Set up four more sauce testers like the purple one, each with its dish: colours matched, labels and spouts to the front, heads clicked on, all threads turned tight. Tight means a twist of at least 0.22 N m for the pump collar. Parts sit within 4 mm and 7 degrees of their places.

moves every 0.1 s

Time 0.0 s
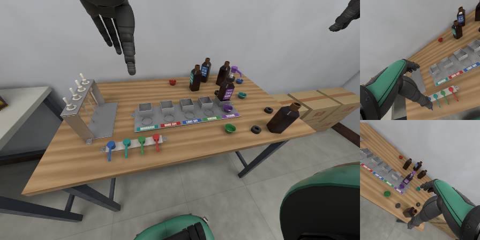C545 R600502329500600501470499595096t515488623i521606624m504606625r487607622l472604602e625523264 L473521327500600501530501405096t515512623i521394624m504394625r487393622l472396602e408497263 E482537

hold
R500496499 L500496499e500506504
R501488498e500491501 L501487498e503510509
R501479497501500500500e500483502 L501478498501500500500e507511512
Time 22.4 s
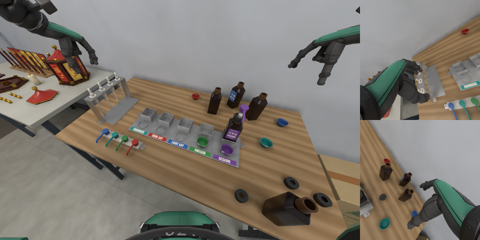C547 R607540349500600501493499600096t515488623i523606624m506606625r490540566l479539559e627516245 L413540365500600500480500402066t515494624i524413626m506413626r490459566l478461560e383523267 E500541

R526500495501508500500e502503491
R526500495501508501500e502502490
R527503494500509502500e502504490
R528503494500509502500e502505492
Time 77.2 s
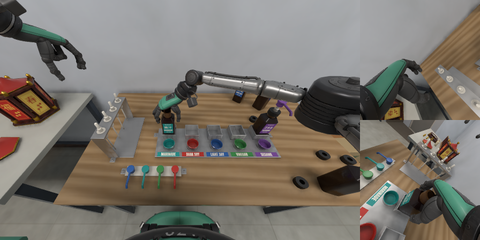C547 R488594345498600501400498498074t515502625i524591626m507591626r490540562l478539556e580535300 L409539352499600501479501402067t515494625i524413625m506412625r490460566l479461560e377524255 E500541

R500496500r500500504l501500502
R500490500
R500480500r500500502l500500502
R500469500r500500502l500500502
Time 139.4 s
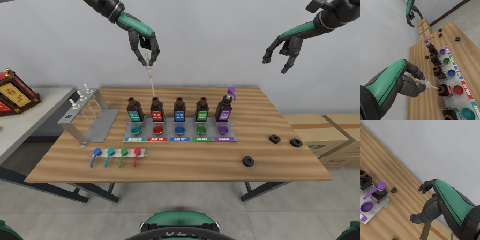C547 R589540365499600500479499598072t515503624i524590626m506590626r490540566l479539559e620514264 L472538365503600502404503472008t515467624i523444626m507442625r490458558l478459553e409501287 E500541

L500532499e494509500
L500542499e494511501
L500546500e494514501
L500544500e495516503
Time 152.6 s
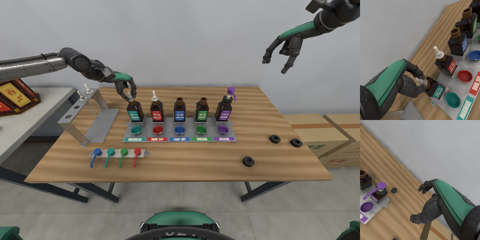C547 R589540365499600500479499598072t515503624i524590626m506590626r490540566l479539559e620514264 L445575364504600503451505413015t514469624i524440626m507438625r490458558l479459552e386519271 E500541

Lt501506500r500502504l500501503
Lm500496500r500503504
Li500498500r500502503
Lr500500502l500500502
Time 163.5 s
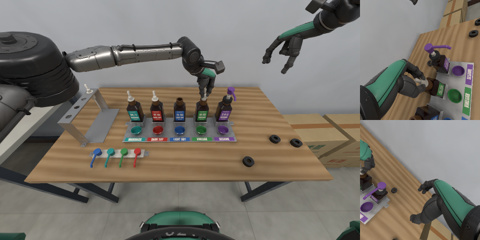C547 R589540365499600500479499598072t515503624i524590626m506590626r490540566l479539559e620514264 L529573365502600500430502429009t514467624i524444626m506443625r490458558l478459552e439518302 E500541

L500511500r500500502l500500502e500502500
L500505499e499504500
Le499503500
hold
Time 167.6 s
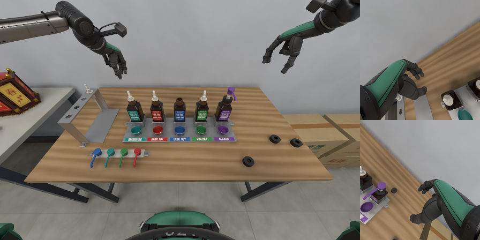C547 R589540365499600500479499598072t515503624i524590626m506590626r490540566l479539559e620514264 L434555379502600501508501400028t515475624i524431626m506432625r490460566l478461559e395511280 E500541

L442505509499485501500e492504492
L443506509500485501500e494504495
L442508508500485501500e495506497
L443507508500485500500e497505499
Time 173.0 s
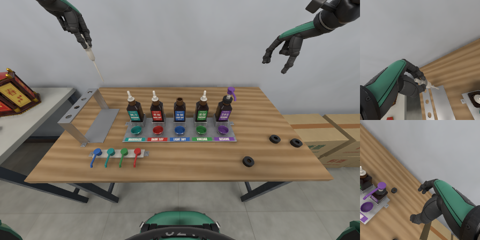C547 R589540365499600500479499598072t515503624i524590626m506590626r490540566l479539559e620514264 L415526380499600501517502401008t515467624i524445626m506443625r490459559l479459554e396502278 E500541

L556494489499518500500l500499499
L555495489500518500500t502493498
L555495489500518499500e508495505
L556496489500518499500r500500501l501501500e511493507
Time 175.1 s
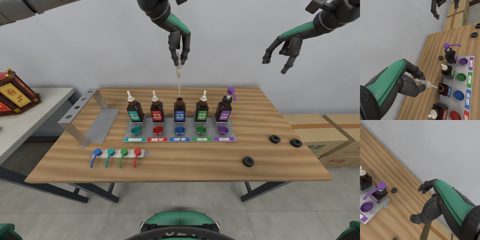C547 R589541365499600500479499598072t515503624i524590626m506590626r490540566l479539559e620514264 L500536365500600501430501428009t515467625i524445626m506443625r490458559l479460554e420504294 E500541

hold
L501500500499500500500
L502503501498500500500
L502511501
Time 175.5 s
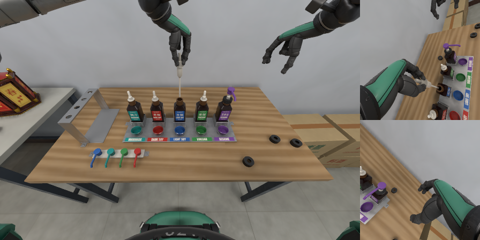C547 R589541365499600500479499598072t515503624i524590626m506590626r490540566l479539559e620514264 L501537365500600500430500428009t515467625i524445626m506443625r490458559l479460554e420504295 E500541

L500520500
L499533499
L499542500e494514502
L500547499e495514502
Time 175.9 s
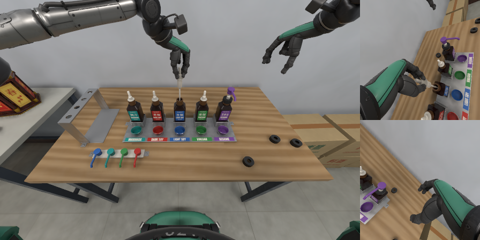C547 R589541365499600500479499598072t515503624i524590626m506590626r490540566l479539559e620514264 L501551365500600499430499428009t515467625i524445626m506443625r490458559l479460554e419509296 E500541

L500544499e497514503
L500538499e497513502
L500529500
L500525499
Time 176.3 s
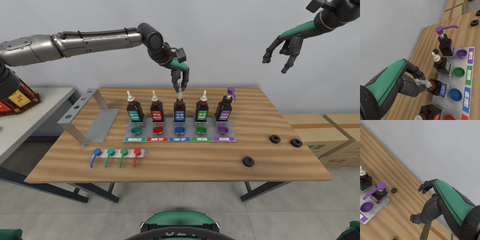C547 R589540365499600500479499598072t515503624i524590626m506590626r490540566l479539559e620514264 L501566365500600499430499428009t515467625i524445626m506443625r490458559l479460554e417514296 E500541

L500523499
L500521499
L500518500
L500512500
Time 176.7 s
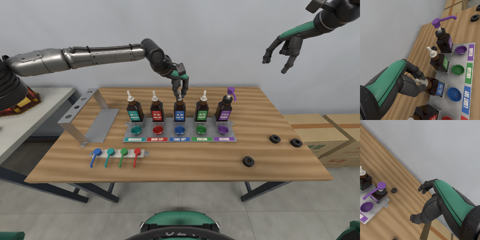C547 R589540365499600500479499598072t515503624i524590626m506590626r490540566l479539559e620514264 L501574365500600499430499428009t515467625i524445626m506443625r490458559l479460554e417518297 E500541

L500505500
hold
hold
hold
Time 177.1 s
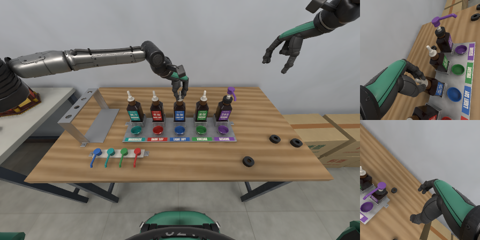C547 R589540365499600500479499598072t515503624i524590626m506590626r490540566l479539559e620514264 L501575365500600500430499428008t515467625i524445626m506443625r490458559l479460554e417519297 E500541

Li499503499r500501500
Lt501497499i500501500m500501500
Lt500501500i500499500m500499500r500499500
Lr500499500
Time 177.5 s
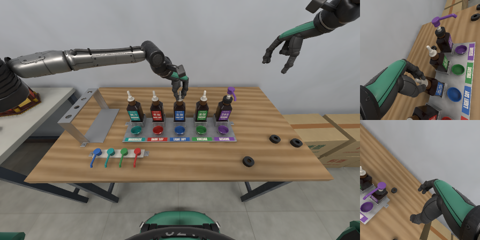C547 R589540365499600500479499598072t515503624i524590626m506590626r490540566l479539559e620514264 L501575365500600500430499428011t515469625i524444626m506442625r490458559l479460554e417519297 E500541

Lt500502500i500498500m500498500
Lt500502500i500497500m500498500
Lt500504500i500496500m500496500
Lt500507500i500489500m500491500r500500502l500500502
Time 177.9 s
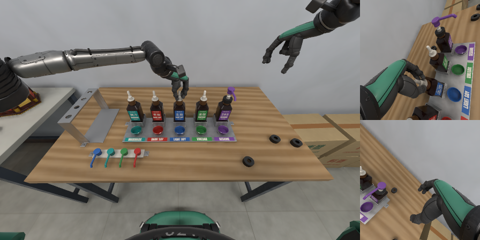C547 R589540365499600500479499598072t515503624i524590626m506590626r490540566l479539559e620514264 L501575365500600500430499428017t515472625i524440626m506438625r491458559l479460554e417519297 E500541

Lt500504500m500493500l500502503
Lr499500502
Li499498500r499500502l500501503
hold
Lr500500502
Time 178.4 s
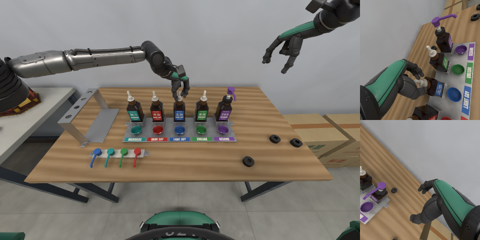C547 R589540365499600500479499598072t515503624i524590626m506590626r490540566l479539559e620514264 L501575365500600500430499428028t515475625i524432626m506432625r490458563l479461558e417519297 E500541

L500494500l500500502
L500485500
L500474500r500501501
L499465500e501485498
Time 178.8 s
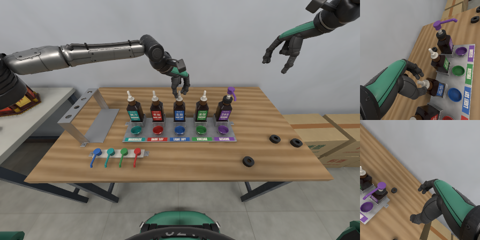C547 R589540365499600500479499598072t515503624i524590626m506590626r490540566l479539559e620514264 L501569365500600500430499428028t515475625i523431626m506432625r490458564l478461560e417517297 E500541

L500465500r500501501e502485498
L500472499r500501501e502486498
L500484499e501494499
L500494500r500501501e501498500
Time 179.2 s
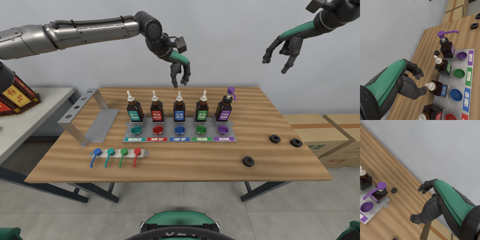C547 R589540365499600500479499598072t515503624i524590626m506590626r490540566l479539559e620514264 L501558365500600500430500428028t515475625i523431626m506432625r490459565l478461560e417512296 E500541

hold
hold
hold
B503500500
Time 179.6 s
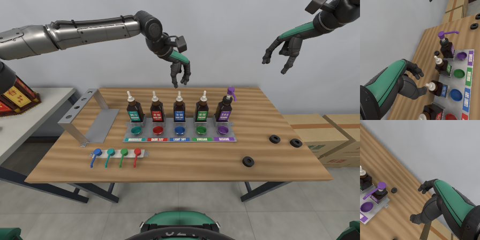C547 R589541366499600500479499598072t515503624i524590626m506590626r490540566l479539559e620514264 L501558365500600500430499428028t515475625i523431626m506432625r490460566l478461560e418512296 E500541

B510500500
B519500500
B527500500
B532500501
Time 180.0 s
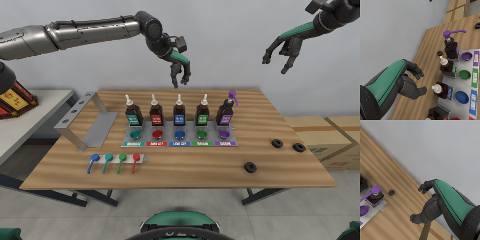C546 R589540366499600501479499598072t515503624i524590626m506590626r490540566l479539559e620514263 L501558365500600500430500428028t515475625i523431626m506432625r490460566l478461560e418512295 E500541

B532500501
B529500501
B523500500
B516500500
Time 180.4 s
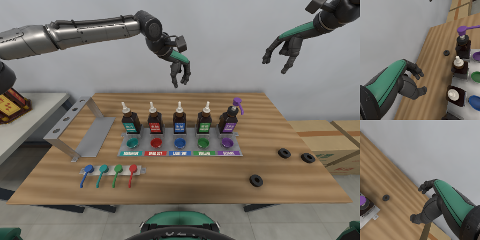C547 R589541365499600500479500598072t515503624i524590626m506590626r490540566l479539559e620514263 L501558365500600499430499428028t515475625i523431626m506432625r490460566l478461560e418512294 E500541

hold
hold
hold
hold
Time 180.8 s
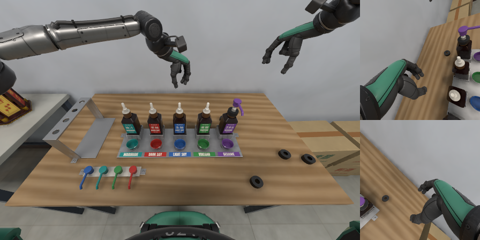C547 R589540366499600501479499598072t515503624i524590626m506590626r490540566l479539559e620514265 L501558365500600500430500428028t515475625i523431626m506432625r490460566l478461560e418512296 E500541

hold
hold
R497508502500497500500t500503500i500498500m500497500 L492499501500499500500
R494516501500494500500t500505500i500496500m500495500 L482496500500497500500
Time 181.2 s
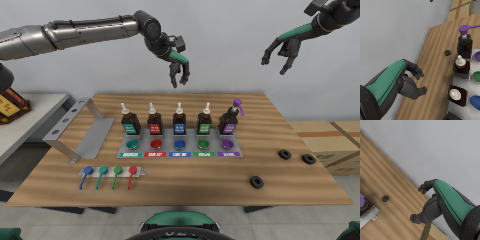C547 R589543366499600500477500597069t515505624i524589626m506589626r490540566l479539559e620514264 L499558365500600500431499427028t515475625i523431626m506432625r490460566l478461560e417512295 E500541

R489529501500490500500t500505500m500495500 L469492499500494500500
R485539503500486500500i500496500 L459491500500493500500
R482546505500483500500t500504500i500499500m500498500 L451490501500492500500e470497481
R481549505501482500500t501511500i499496500m500495499r500500498l500501498 L448490501500491500500e470496479
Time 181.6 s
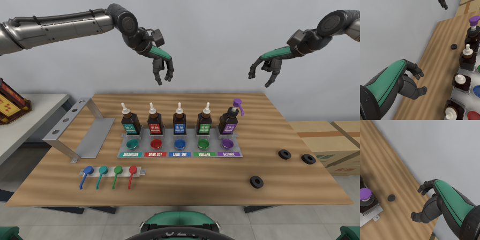C547 R583559368500600500457500591060t515510624i524585626m506585625r490540566l479539559e620519266 L482554365500600500439500421028t515475625i523431626m506432625r490460566l478461560e407511290 E500541

R481550505501482500500t500502500i500499500m500499500r501500500l500501500 L447489501500490500500e471499478
R482550505501482500500t500497500m500501500r500500501l500500501 L448489501500491500500e474499478
R482551504500482500500r500500501 L448490500500491500500
R481550505500482501500 L448488501500491500500
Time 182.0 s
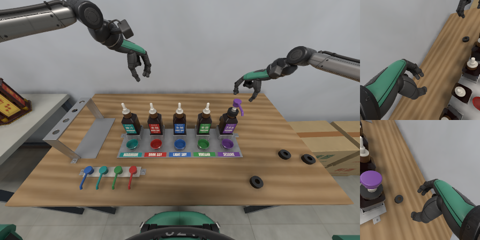C547 R575580370500600500436500577059t515510624i524584626m506584625r490540566l478539560e617525272 L460550365501600501450501413028t515475625i523431626m506432625r490460566l478461560e396511281 E500541

R481551505500482501500 L447489501500491501500
R482550505501482500500e484519520 L447490501500491501500
R483547504501483500500 L447490501500490500500
R484543504501484500500 L447489501500490500500e487499482
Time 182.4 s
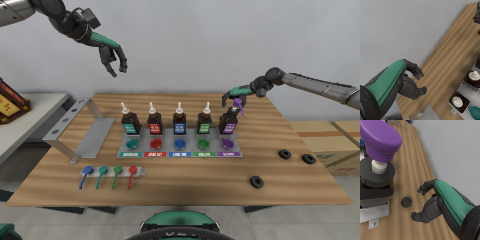C547 R568600372499600500419499559060t515510624i524584626m506584625r490540566l478539560e610533280 L439546366501600501462501407028t515475625i523431626m506432625r490460566l478461560e388513272 E500541

R487533503501488500500 L448488501500491500500
R491523502500492500500 L449488500500491500500
R496512501500496500500 L450490500500491501500
L454491501500492501500
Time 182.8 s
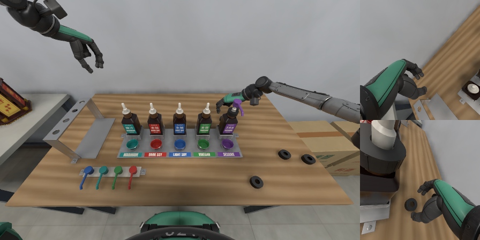C547 R564609373499600500413499550060t515510624i524584626m506584625r490540566l478539560e605539285 L418542366500600501474501403028t515475625i523431626m506432625r490460566l478461560e384514266 E500541

R500500500 L464493501500494500500
L476495500500496500500
L488497500
L496499500500499501500
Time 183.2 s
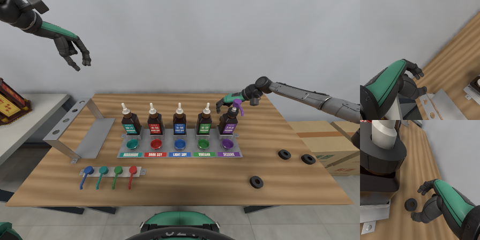C547 R564609373499600501413499550060t515510624i524584626m506584625r490540566l478539560e605539285 L409540366501600501479501402028t515475625i523431626m506432625r490460566l478461560e382515264 E500541

L500499500
hold
hold
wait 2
L501500500
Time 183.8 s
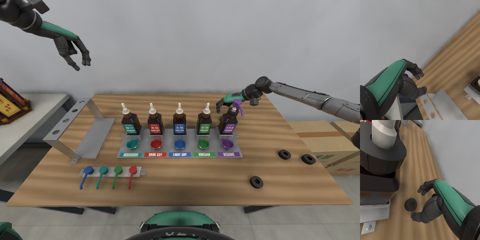C547 R564609373499600501413499550060t515510624i524584626m506584625r490540566l478539560e605539285 L409540366500600501480501402028t515475625i523431626m506432625r490460566l478461560e382514264 E500541

hold
hold
hold
R500505499
R501511498
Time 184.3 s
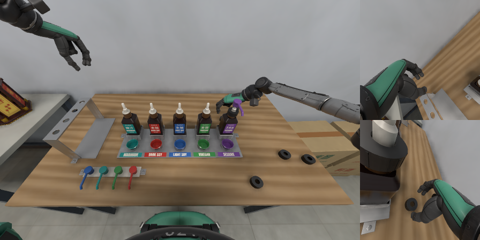C547 R564610373499600500413499550060t515510624i524584626m506584625r490540566l478539560e605540285 L409540366500600501480501402028t515475625i523431626m506432625r490460566l478461560e382515264 E500541

R501517497500499500500
R501520499
R500519499
R500514499
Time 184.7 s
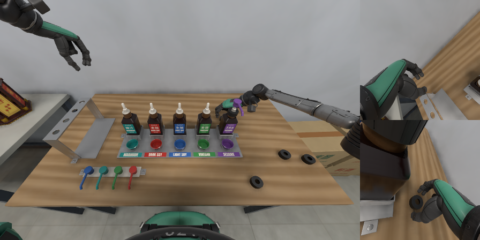C547 R565617372499600500413499549060t515510624i524584626m506584625r490540566l478539560e603544285 L409540366500600501480501402028t515475625i523431626m506432625r490460566l478461560e382515264 E500541

R500507499
R500502500
hold
R500500500
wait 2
Rt500503500i500498500m500497500
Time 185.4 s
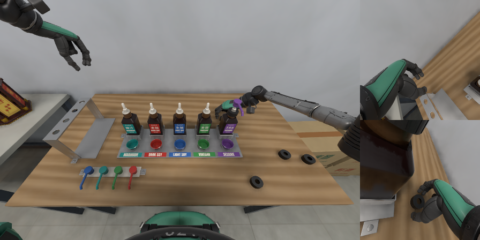C547 R565619372499600501413499549060t515510624i524584626m506584625r490540566l478539560e602545285 L409540366500600501480501402028t515475625i523431626m506432625r490460566l478461560e382514264 E500541

Rt500509500i500492500m500492500
Rt500512500i500489500m500488500
Rt500511500i500488500m500488500
Rt500510500i500488500m500489500
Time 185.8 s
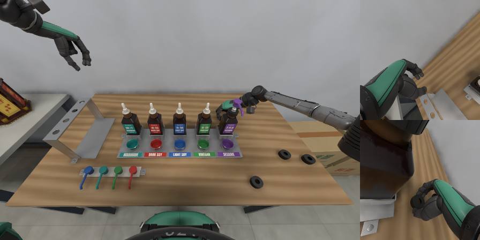C547 R565619372499600501413499549037t515520625i524572626m506572626r490540566l478539560e602545285 L409540366500600501480501402028t515475625i523431626m506432625r490460566l478461560e382514264 E500541

Rt500498500i500497500m500500499
Rt501514497i499494498m500495498r500500499l501500499
Rt503530491i498488496m500488495r500500497l501500497
Rt504540485i497481494m499482493
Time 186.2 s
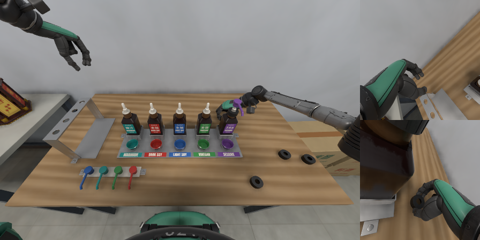C547 R565619372499600501413499549034t515522624i524571625m506571625r490540564l479539558e602545285 L409540366500600501480501402028t515475625i523431626m506432625r490460566l478461560e382514264 E500541

Rt504537486r500500497l501500497
R500498500t504538485i497478493m499480492r500500497l501500497
R500492500m500481493r500500497
R499483500r500500497l500500498
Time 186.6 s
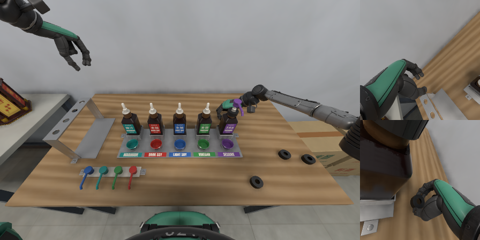C547 R565617372499600501413499549033t515523624i523571625m505570625r490540561l479539555e603544285 L409540366500600501480501402028t515475625i523431626m506432625r490460566l478461560e382515264 E500541

R498472499r500500497l500500498
R497463498500498500500e509480497
R493455497500495500500r500501498l500501498
R488451495500492500500
